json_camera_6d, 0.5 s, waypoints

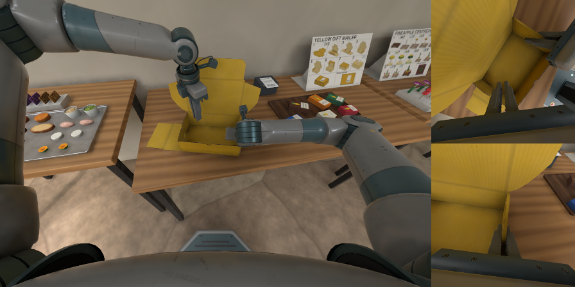R 112 -33 679, 7 -1 100, 99 8 -7, 8. L -76 -114 596, 3 54 84, 58 67 -45, 8. Base. Head 0 51. Camera 540, 0 -62 -78
{"right": {"position": [0.112, -0.033, 0.679], "rotation": [0.078, -0.997, -0.013, 0.995, 0.079, -0.066], "gripper": 0.008}, "left": {"position": [-0.076, -0.114, 0.596], "rotation": [0.811, -0.507, 0.291, 0.584, 0.673, -0.455], "gripper": 0.008}, "base": [0.000, 0.000, 0.000], "head": [0.000, 0.896]}

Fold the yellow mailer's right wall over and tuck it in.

{"right": {"position": [0.112, -0.033, 0.680], "rotation": [0.080, -0.997, -0.012, 0.995, 0.081, -0.064], "gripper": 0.004}, "left": {"position": [0.012, -0.112, 0.598], "rotation": [0.362, -0.816, 0.451, 0.929, 0.276, -0.246], "gripper": 0.000}, "base": [0.000, 0.000, 0.000], "head": [0.001, 0.896]}
